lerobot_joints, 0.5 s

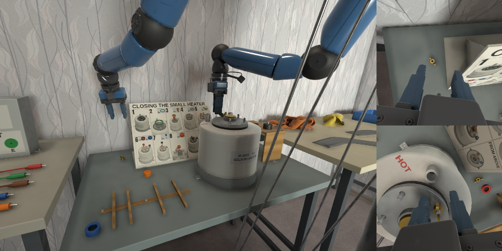R joints -31 15 89 0 -104 -39, 462 11 258, 0 0 -100, 94 -34 0, 34. L joints 24 34 49 16 -70 -42, 651 402 221, 32 -15 -94, -26 -96 6, 42. Torso joints 839. Base. Camera -169 406 394, 89 -37 -27, -38 -93 2
{"right_j1.pos": -30.8, "right_j2.pos": 14.7, "right_j3.pos": 89.0, "right_j4.pos": -0.2, "right_j5.pos": -103.7, "right_j6.pos": -39.3, "right_grip.pos": 36, "left_j1.pos": 23.7, "left_j2.pos": 34.4, "left_j3.pos": 48.7, "left_j4.pos": 16.2, "left_j5.pos": -69.9, "left_j6.pos": -41.7, "left_grip.pos": 45, "t1.pos": 839.4, "forward.pos": 0.0, "left.pos": 0.0, "turn_left.pos": 0.0}

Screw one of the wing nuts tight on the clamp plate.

{"right_j1.pos": -26.3, "right_j2.pos": 15.5, "right_j3.pos": 87.9, "right_j4.pos": -0.3, "right_j5.pos": -103.2, "right_j6.pos": -49.7, "right_grip.pos": 36, "left_j1.pos": 23.6, "left_j2.pos": 34.2, "left_j3.pos": 49.0, "left_j4.pos": 16.1, "left_j5.pos": -70.0, "left_j6.pos": -41.6, "left_grip.pos": 45, "t1.pos": 839.4, "forward.pos": -0.2, "left.pos": 0.1, "turn_left.pos": 0.0}
